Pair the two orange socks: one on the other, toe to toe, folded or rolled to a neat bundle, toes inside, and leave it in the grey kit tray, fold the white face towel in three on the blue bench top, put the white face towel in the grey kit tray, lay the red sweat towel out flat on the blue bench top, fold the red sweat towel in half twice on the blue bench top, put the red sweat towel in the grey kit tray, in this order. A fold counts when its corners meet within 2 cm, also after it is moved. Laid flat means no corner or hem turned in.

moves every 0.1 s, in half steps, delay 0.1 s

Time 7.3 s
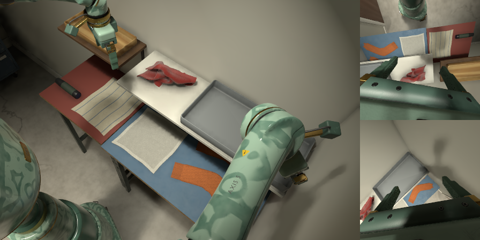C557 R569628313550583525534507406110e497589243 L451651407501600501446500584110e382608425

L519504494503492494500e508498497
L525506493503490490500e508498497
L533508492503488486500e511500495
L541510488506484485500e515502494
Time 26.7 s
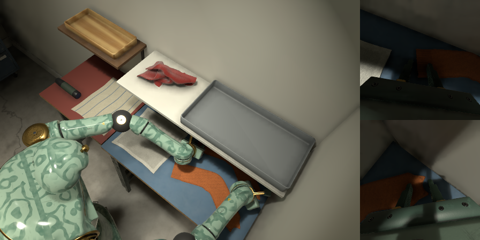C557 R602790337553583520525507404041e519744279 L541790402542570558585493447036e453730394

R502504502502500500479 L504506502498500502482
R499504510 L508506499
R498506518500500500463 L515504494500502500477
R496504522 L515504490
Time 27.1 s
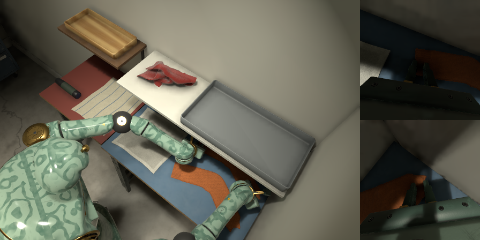C557 R602790340553583520525507403002e519744281 L543790402541571558585493447003e454730392

R494504519500500500500 L515506490
R497506512 L511506493
hold
R500506502
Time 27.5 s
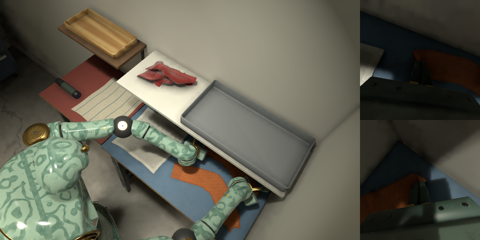C557 R602790342553582520525507404002e519744283 L544790400542570558585493447003e455732389

hold
hold
R498494498 L498494496
R496480496 L495480493
R491462489 L489462491
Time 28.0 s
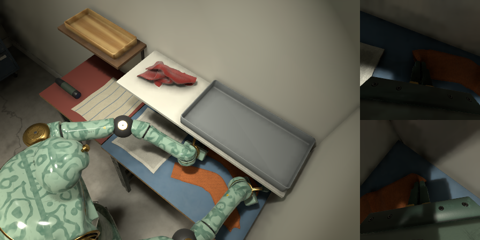C557 R601789342553583520525507404002e519743281 L544789400541571557585493447003e455730390

R484448480 L482450482
R473452467 L471452469
R466460458 L462458460500498500500
R459468451502496498500 L453470447498496502500
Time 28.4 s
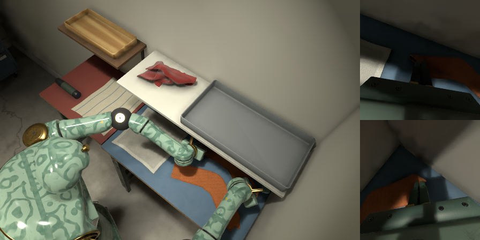C557 R596779335553582520525507404002e521740269 L539779393542571557584493447003e453720393

R453478447503494494500 L448482440494494503500
R451488446503494492500 L447494436492494503500
R455498451503492490500 L447504436489492505500
R463510456503492492500 L450514444491492505500
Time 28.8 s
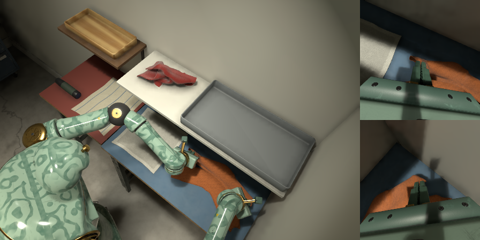C557 R587776324557578524530507405002e518741249 L528777380538575555587491451003e452714392

R468522458503496494500 L457524455494496503500
R475530467500498498500 L467532466496498502500
R484532476 L478534480
R491526487 L487526491
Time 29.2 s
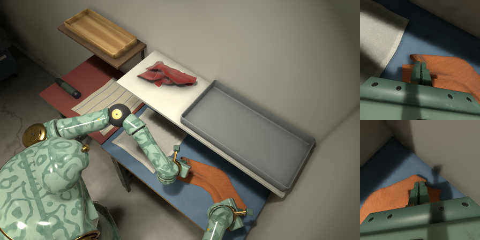C557 R581782317559577526533507406002e515743239 L521783372536577553588491453002e453716391

R496516496500500500510 L494516497500500500510
R498506500 L498508498
hold
hold
